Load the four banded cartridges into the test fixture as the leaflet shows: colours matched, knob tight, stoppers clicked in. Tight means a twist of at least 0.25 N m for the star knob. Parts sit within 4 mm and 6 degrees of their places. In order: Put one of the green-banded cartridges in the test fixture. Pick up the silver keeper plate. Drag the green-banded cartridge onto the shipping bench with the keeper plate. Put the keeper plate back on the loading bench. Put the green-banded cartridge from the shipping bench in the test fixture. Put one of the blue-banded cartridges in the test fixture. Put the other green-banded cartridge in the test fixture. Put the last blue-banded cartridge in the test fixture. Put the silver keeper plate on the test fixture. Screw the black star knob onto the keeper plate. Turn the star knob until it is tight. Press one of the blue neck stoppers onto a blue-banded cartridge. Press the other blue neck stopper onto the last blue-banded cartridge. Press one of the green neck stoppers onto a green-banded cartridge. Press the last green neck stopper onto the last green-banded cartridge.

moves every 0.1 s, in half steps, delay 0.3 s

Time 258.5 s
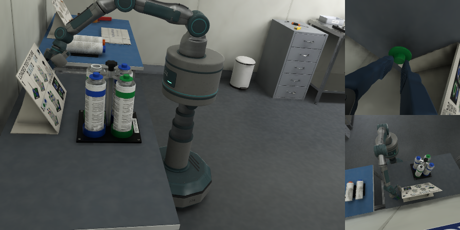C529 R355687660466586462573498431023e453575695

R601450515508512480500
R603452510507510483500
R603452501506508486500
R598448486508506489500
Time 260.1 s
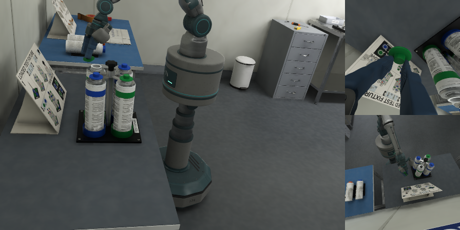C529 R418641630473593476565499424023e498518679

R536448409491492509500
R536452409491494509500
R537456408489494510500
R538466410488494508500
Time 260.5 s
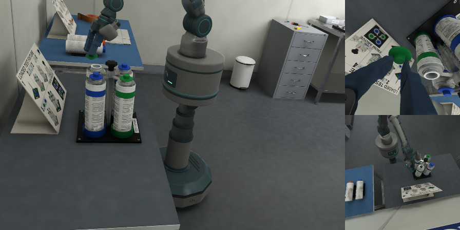C529 R425630610467589470569501428023e507514675

R536478418491494504500
R525498443
R515514471
R506512490497500499500
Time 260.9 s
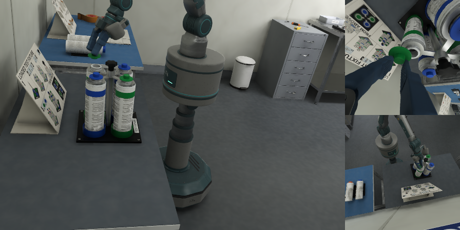C529 R433623591463585463572501430023e512514670

hold
R502498504
hold
hold
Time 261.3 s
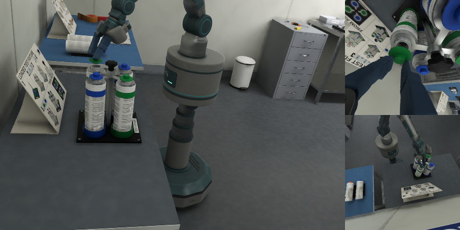C529 R434625586464585462572500431023e512516667

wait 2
R498496505
hold
R500498504
R502498504
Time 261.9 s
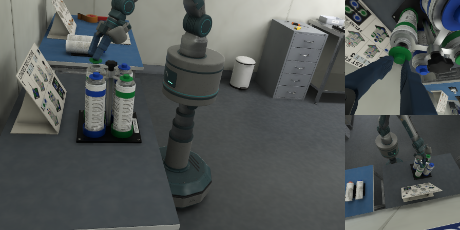C529 R434625587464585462572500431023e512516667

hold
hold
R504504505505500493500
R509512505513500485500
R506518504518500482500
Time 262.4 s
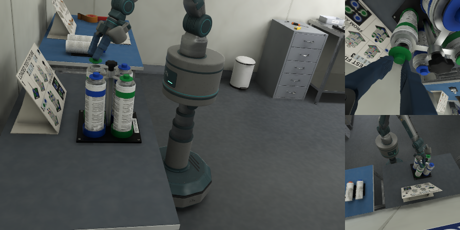C529 R434626587464585462572500431023e512516667

R501516502516500483500
R498512501
R498506501503500496500
R500502500500500500500
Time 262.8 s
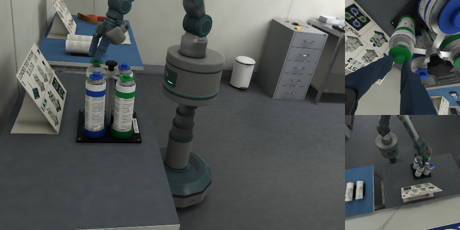C529 R435629587472591470572499430023e508519664

R500504500497500504500
R501504502491500509500
R503502505485500514500
R505502506483500515500
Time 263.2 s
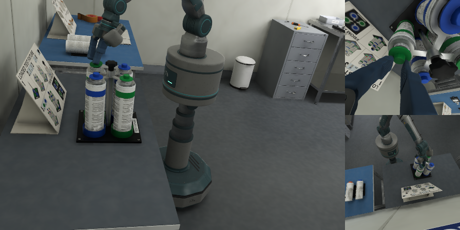C529 R434631587475593472572499430023e507521662

R505504506486500513500
R503510505493500508500
R502518504
R502524504
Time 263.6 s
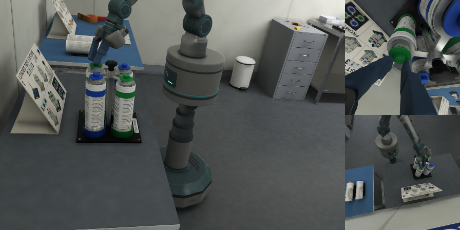C529 R435632587466587463572498431023e509518665

R502526504
R502512504
R502496504
R502492504
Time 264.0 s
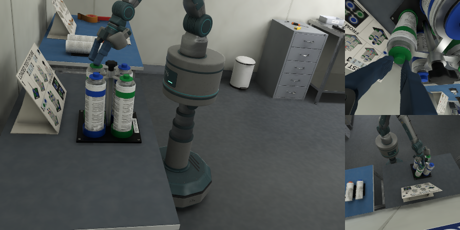C529 R435632587464585461572499431023e509518665

hold
hold
hold
R502492504500500500519
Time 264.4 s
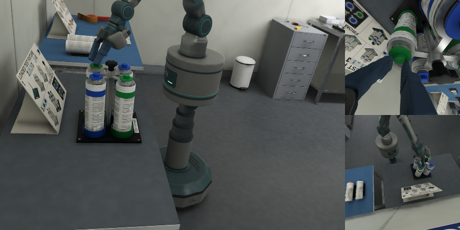C529 R435632587465585461572498431023e510518666

hold
hold
hold
hold
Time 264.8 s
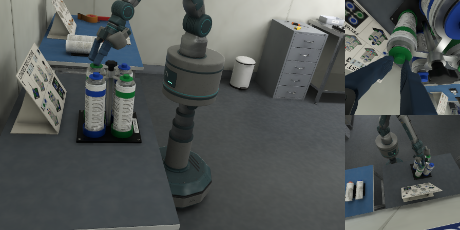C529 R435632587465585461572498431023e510517666

hold
hold
hold
R504482500
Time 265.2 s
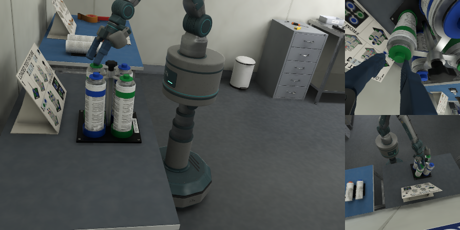C529 R435631587465585461572498431042e510517666

R508462498500500500540
R510440502498500501540
R512426510500500500540
R517412521500500500536
R526404530
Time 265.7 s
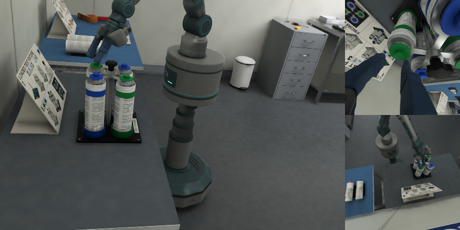C529 R436626587465585461572498431045e513515668

R531408536
R530418534
R522438527
R516458519
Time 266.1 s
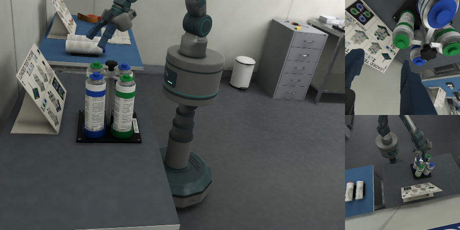C529 R440608591464585461572498431089e523507678

R507480510
hold
R501498502
hold
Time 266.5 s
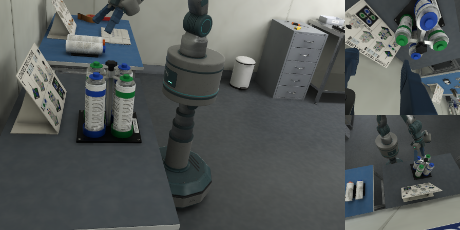C529 R445596596464585461572498431090e528504684

hold
hold
hold
hold
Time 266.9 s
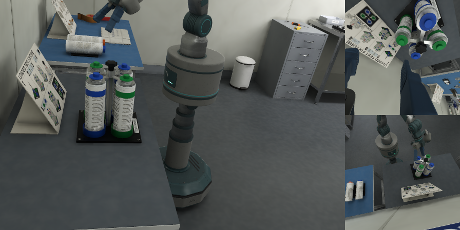C529 R445596596464585461572498431090e528504684

hold
hold
hold
hold
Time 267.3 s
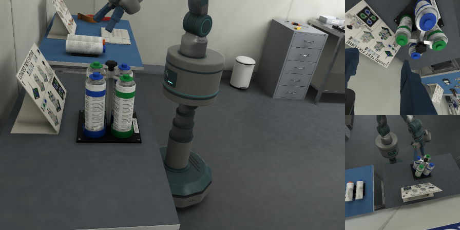C529 R445596596464585461572498431090e528504684

hold
hold
hold
hold
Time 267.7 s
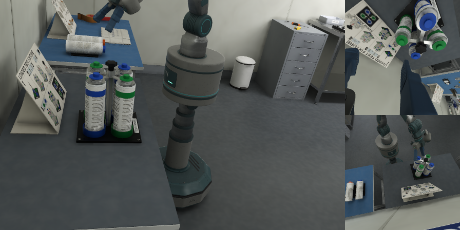C529 R445596596464585461572498431090e528504684

done
